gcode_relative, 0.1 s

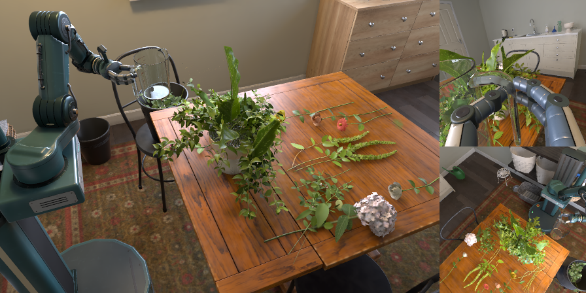R 374 200 334, 59 -80 2, -80 -59 -11, 3, tips 0 -10 121, 10 6 122, -10 8 123. Camera 300 -785 858, 27 70 -66, 93 -36 0

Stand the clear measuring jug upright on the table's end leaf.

G91 G1 X6.9 Y19.1 Z-16.7 A0.3 B-0.5 C2.2 S0.0
